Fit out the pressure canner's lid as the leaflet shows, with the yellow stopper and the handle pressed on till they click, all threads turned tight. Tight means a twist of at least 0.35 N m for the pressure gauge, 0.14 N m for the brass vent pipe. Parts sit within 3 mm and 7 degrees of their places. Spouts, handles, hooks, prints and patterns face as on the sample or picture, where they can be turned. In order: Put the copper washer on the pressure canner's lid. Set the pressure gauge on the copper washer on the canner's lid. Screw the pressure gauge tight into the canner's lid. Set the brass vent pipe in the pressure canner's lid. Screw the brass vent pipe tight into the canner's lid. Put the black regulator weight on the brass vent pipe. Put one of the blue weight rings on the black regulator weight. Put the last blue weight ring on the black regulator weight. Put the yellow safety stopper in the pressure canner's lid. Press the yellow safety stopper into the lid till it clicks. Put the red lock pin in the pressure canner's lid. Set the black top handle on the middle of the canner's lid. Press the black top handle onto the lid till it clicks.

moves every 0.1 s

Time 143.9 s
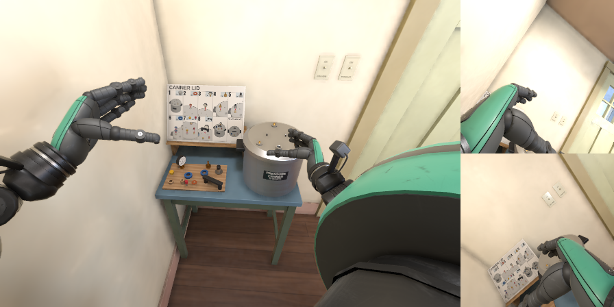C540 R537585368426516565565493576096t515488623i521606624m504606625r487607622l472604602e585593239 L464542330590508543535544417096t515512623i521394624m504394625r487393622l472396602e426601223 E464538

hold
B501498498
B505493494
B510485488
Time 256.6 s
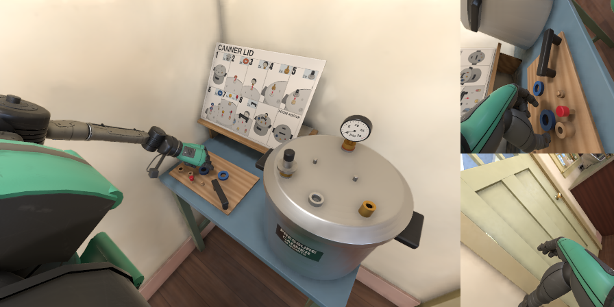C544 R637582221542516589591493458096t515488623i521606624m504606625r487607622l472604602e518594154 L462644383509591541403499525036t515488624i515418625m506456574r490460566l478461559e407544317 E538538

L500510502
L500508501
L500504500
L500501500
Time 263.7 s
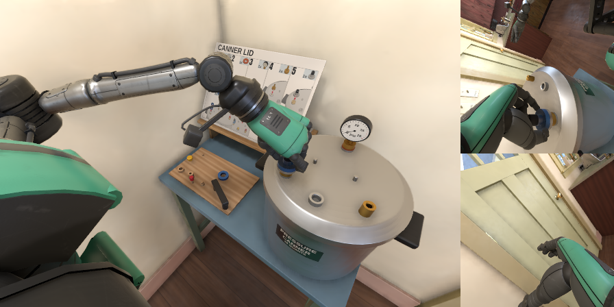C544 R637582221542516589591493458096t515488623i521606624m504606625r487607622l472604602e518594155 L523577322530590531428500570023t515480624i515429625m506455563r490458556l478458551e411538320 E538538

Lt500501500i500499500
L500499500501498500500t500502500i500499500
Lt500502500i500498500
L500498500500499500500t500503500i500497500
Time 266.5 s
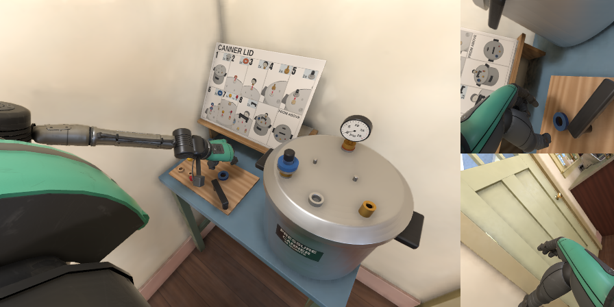C544 R637582221542516589591493458096t515488623i521606624m504606625r487607622l472604602e518594154 L483633373489591541403499476036t515489625i515419626m506456574r490460566l478461560e403543314 E538538

L499522502e508506507
L499517503
L500508503
hold
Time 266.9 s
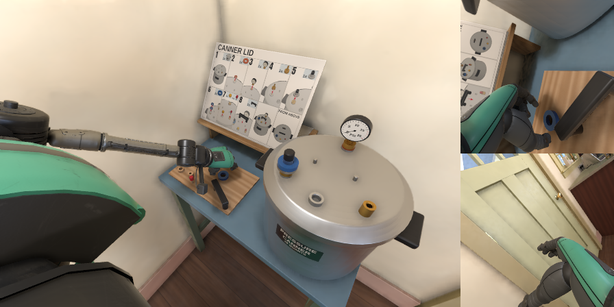C544 R637582221542516589591493458096t515488623i521606624m504606625r487607622l472604602e518594154 L483641374488591541403499474036t515489625i515419626m506456574r490460566l478461560e406546316 E538538

hold
hold
hold
L499505502500499500500
L499510503
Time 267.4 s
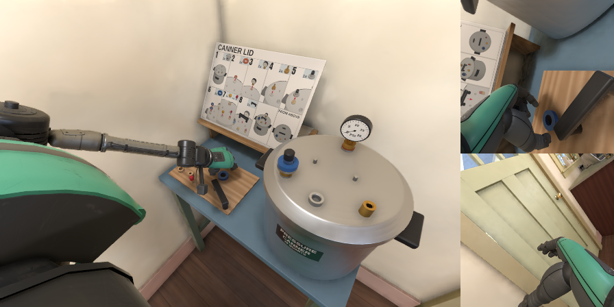C544 R637582221542516589591493458096t515488623i521606624m504606625r487607622l472604602e518594155 L483641374488591541404499473036t515489625i515419626m506456574r490460566l478461560e407546316 E538538

L499512503
L499511502
L499510502
L500507502
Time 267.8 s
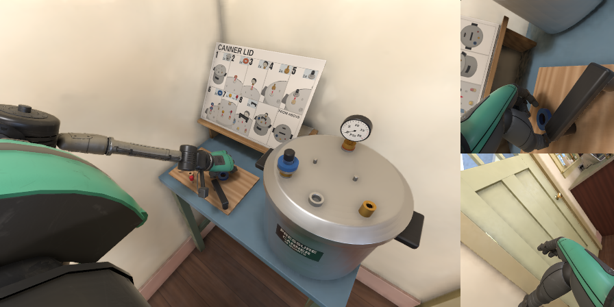C544 R637582221542516589591493458096t515488623i521606624m504606625r487607622l472604602e518594154 L482646375488591541404499473036t515489625i515419626m506456574r490460566l478461560e408548317 E538538

L500504501
hold
hold
Lt500497500i500503500
Lt500495500i500505500
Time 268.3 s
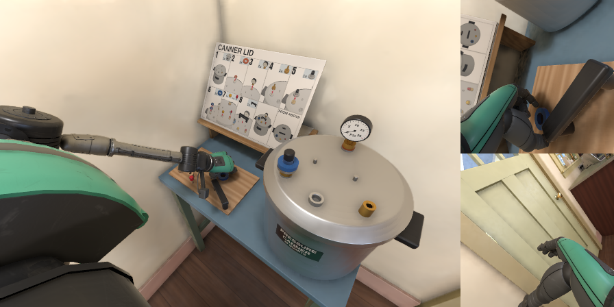C544 R637582221542516589591493458096t515488623i521606624m504606625r487607622l472604602e518594154 L482647376488591541404499473034t515488625i515420626m506456574r490460566l478461560e409549317 E538538

hold
Lt500496500i500505500
Lt500496500i500505500
Lt500496500i500506500
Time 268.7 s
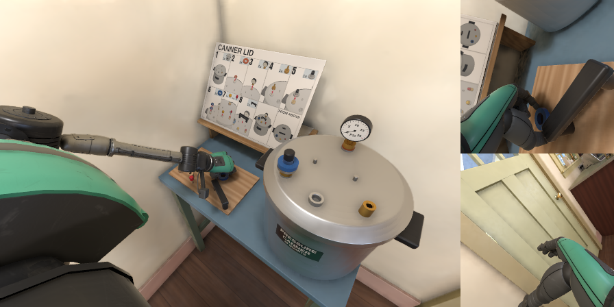C544 R637582221542516589591493458096t515488623i521606624m504606625r487607622l472604602e518594155 L482647376488591541404499473026t515482625i515426626m506456574r490460566l478461560e409549317 E538538

Lt500496500i500506500
Lt500496500i500506500
Lt500498499i500503499
Lt501492499i501508498m500500498r500500499l501500498
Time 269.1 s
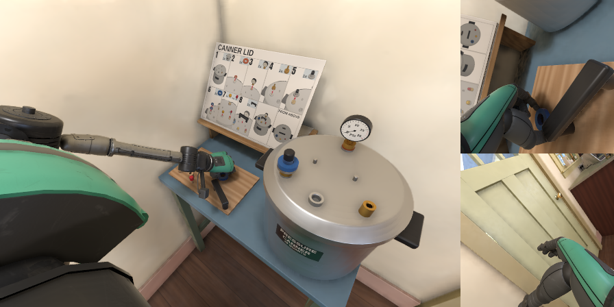C544 R637582221542516589591493458096t515488623i521606624m504606625r487607622l472604602e518594155 L482647376488591541404499473024t515481624i515429626m506456574r490460566l478461560e409549317 E538538

Lt501486497i502513496m500500497r500500497
Lt501485497i502514497l501499497
L500499500t501484497i501514497m500500497r500500497
L501493499m500500497r500500497l501500497
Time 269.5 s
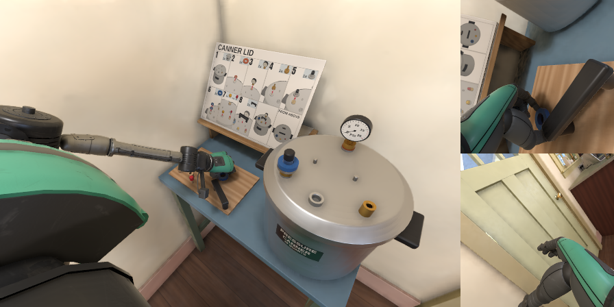C544 R637582221542516589591493458096t515488623i521606624m504606625r487607622l472604602e518594154 L482647376488591541404499473022t515480624i515429625m507456570r490460563l479460557e409549317 E538538

L501484497m500500497r500500497l500500498
L501473495500503500500t501486497m500500497r500500497l500500498
L500464493500506500500m500500497r500500497l500500498
L501455490500509500500
